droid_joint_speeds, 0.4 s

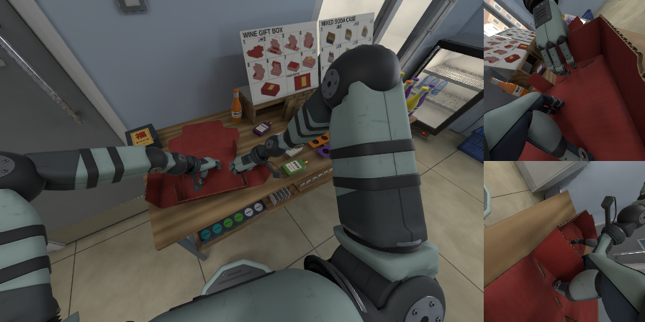R joints 134 6 -6 114 -39 -3 -95, 480 -125 833, 35 -1 -94, 4 100 0, 6, tips 17 38 103, 20 51 104, 3 62 105, -11 63 102. L joints 112 19 49 101 19 3 -65, 505 -1 812, 3 -1 -100, -55 84 -3, 81, tips 14 11 102, 18 -89 104, 3 -92 105, -10 -90 102. Torso joints 641. Base. Camera 122 -20 1368, 59 -17 -78, -28 -96 0

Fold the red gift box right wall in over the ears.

[0.02, 0.00, 0.01, -0.08, 0.01, -0.08, 0.06, 0.61, -0.008, -0.048, 0.005, -0.002, 0.031, 0.003, 0.000, 0.018, 0.000, 0.000, 0.017, 0.000, 0.00, 0.00, 0.00, 0.00, 0.00, 0.00, 0.00, 0.10, -0.003, -0.002, 0.000, 0.000, 0.000, 0.000, 0.000, 0.005, 0.001, 0.000, 0.000, 0.000, 0.000, 0.000, 0.000, 0.000]
